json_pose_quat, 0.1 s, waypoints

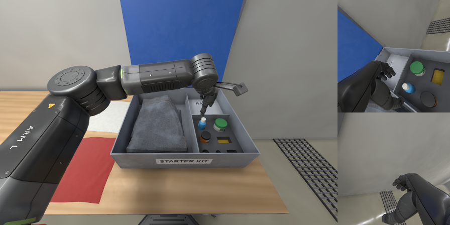R 399 -528 332, 24 -20 -95, 73 -61 31, 78, tips 15 0 124, 21 93 126, 4 93 125, -13 93 122, -27 92 108. L 493 -165 199, 0 0 -100, -81 59 0, 61, tips 15 -9 124, 21 -85 125, 4 -86 125, -13 -86 121, -28 -88 109. Base. Head 0 38. Camera 127 -4 524, 72 0 -69, 0 -100 0
{"right": {"position": [0.399, -0.528, 0.332], "rotation": [0.141, 0.896, 0.416, 0.067], "gripper": 0.078, "thumb": [0.015, 0.000, 0.124], "index": [0.021, 0.093, 0.126], "middle": [0.004, 0.093, 0.125], "ring": [-0.013, 0.093, 0.122], "little": [-0.027, 0.092, 0.108]}, "left": {"position": [0.493, -0.165, 0.199], "rotation": [0.002, 0.454, -0.891, 0.000], "gripper": 0.061, "thumb": [0.015, -0.009, 0.124], "index": [0.021, -0.085, 0.125], "middle": [0.004, -0.086, 0.125], "ring": [-0.013, -0.086, 0.121], "little": [-0.028, -0.088, 0.109]}, "base": [0.000, 0.000, 0.000], "head": [0.001, 0.665]}

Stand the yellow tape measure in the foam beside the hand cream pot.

{"right": {"rotation": [0.143, 0.896, 0.416, 0.069], "ring": [-0.013, 0.094, 0.122], "little": [-0.027, 0.095, 0.107]}, "left": {"position": [0.493, -0.094, 0.207], "rotation": [0.001, 0.470, -0.883, -0.001], "index": [0.021, -0.086, 0.126]}, "head": [0.003, 0.664]}
